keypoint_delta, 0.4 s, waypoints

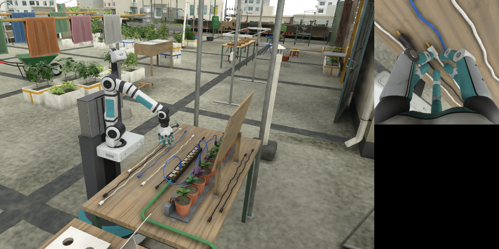R -124 936 1789, 8 99 15, -46 17 -87, 31, tips 0 -23 147, 22 -7 147, 14 19 147, -14 19 147, -22 -7 147. Base. Camera 983, 1 40 92, 100 -3 0

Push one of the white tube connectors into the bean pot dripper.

R510523517503499503498501496t500500500i500500500m500500500r500500500l500500500
